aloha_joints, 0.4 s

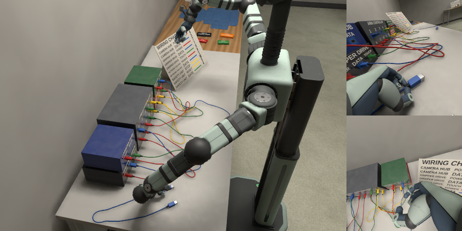R joints 153 62 38 91 63 -43 2, 481 -317 1157, -9 84 -53, 65 -35 -68, 14, tips 14 20 91, 14 58 91, 6 36 62, -8 34 55. L joints 88 52 32 61 3 -65 -96, 414 360 798, -45 -24 -86, -47 88 1, 0, tips 15 -29 91, 16 -45 92, 5 -37 63, -8 -34 56. Torso joints 763. Base. Camera 194 1090 1867, 17 -74 -65, -98 -22 -1
[1.528, 0.911, 0.558, 1.067, 0.058, -1.141, -1.682, 0.00, 0.015, -0.029, 0.091, 0.016, -0.045, 0.092, 0.005, -0.037, 0.063, -0.008, -0.034, 0.056, 2.675, 1.083, 0.672, 1.589, 1.100, -0.750, 0.042, 0.18, 0.014, 0.020, 0.091, 0.014, 0.058, 0.091, 0.006, 0.036, 0.062, -0.008, 0.034, 0.055, 0.763, 0.000, 0.000, 0.000]

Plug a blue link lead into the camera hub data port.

[1.526, 0.911, 0.559, 1.066, 0.058, -1.141, -1.682, 0.00, 0.015, -0.037, 0.086, 0.017, -0.037, 0.088, 0.005, -0.037, 0.059, -0.008, -0.034, 0.053, 2.674, 1.083, 0.672, 1.588, 1.100, -0.750, 0.042, 0.18, 0.014, 0.020, 0.091, 0.014, 0.059, 0.091, 0.006, 0.036, 0.062, -0.008, 0.033, 0.055, 0.763, 0.000, 0.000, 0.000]
